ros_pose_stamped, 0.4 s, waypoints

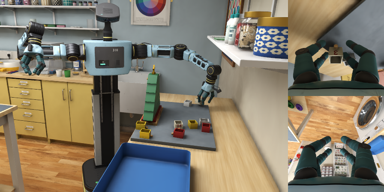R 424 -439 1181, 40 -13 -91, 30 95 0, 22, tips 18 -19 131, 19 20 131, -19 19 131, -19 -19 131. L 405 577 940, -21 -8 -97, 35 -94 0, 48, tips 19 32 131, 19 -32 131, -19 -26 133, -19 25 133. Base. Camera 1660 -270 1417, -91 30 -30, 31 95 2
right_pose: {position: {x: 0.4242, y: -0.4390, z: 1.1808}, orientation: {x: 0.147, y: 0.966, z: -0.033, w: 0.212}}
right_gripper: {position: 0.0224}
right_thumb: {thumb_x: 0.0183, thumb_y: -0.0191, thumb_z: 0.1313}
right_index: {index_x: 0.0186, index_y: 0.0195, index_z: 0.1311}
right_middle: {middle_x: -0.0186, middle_y: 0.0191, middle_z: 0.1310}
right_ring: {ring_x: -0.0186, ring_y: -0.0193, ring_z: 0.1312}
left_pose: {position: {x: 0.4055, y: 0.5774, z: 0.9401}, orientation: {x: 0.978, y: 0.175, z: -0.111, w: 0.020}}
left_gripper: {position: 0.0477}
left_thumb: {thumb_x: 0.0186, thumb_y: 0.0317, thumb_z: 0.1310}
left_index: {index_x: 0.0186, index_y: -0.0321, index_z: 0.1310}
left_middle: {middle_x: -0.0186, middle_y: -0.0262, middle_z: 0.1327}
left_ring: {ring_x: -0.0186, ring_y: 0.0251, ring_z: 0.1326}
base: {forward: 0.0000, left: 0.0000, turn_left: 0.000}

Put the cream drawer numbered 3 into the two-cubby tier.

right_pose: {position: {x: 0.4241, y: -0.4393, z: 1.1808}, orientation: {x: 0.147, y: 0.966, z: -0.033, w: 0.212}}
right_gripper: {position: 0.0225}
right_ring: {ring_x: -0.0186, ring_y: -0.0196, ring_z: 0.1310}
left_pose: {position: {x: 0.3786, y: 0.4828, z: 1.0087}, orientation: {x: 0.990, y: -0.026, z: -0.141, w: -0.005}}
left_gripper: {position: 0.0485}
left_thumb: {thumb_x: 0.0186, thumb_y: 0.0323, thumb_z: 0.1316}
left_index: {index_x: 0.0186, index_y: -0.0324, index_z: 0.1310}
left_middle: {middle_x: -0.0186, middle_y: -0.0132, middle_z: 0.1299}
left_ring: {ring_x: -0.0186, ring_y: 0.0121, ring_z: 0.1297}
base: {forward: 0.0000, left: 0.0002, turn_left: -0.001}
